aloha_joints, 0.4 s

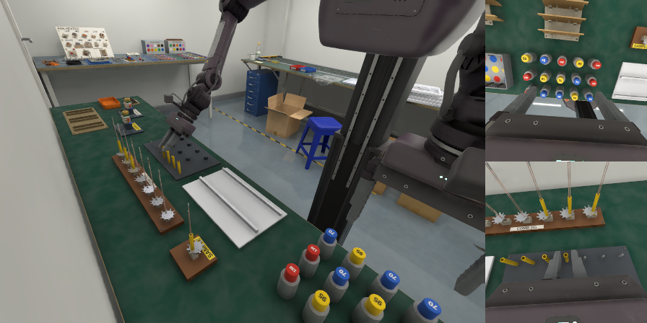R joints -9 75 -48 95 13 -15 -104, 426 -434 41, 70 -1 -72, -1 -100 1, 19. L joints 100 56 -116 116 -72 -3 149, 406 238 216, 0 0 -100, 0 -100 0, 110. Torso joints 873. Base. Camera 673 229 430, -57 -61 -54, -75 65 6
[1.744, 0.981, -2.019, 2.032, -1.255, -0.046, 2.593, 1.00, -0.154, 1.304, -0.844, 1.661, 0.224, -0.258, -1.809, 0.17, 0.873, 0.000, 0.000, 0.000]

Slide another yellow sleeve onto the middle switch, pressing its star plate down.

[1.744, 0.981, -2.019, 2.032, -1.255, -0.047, 2.593, 1.00, -0.127, 1.216, -0.855, 1.567, 0.219, -0.225, -1.855, 0.17, 0.873, 0.000, 0.000, 0.000]
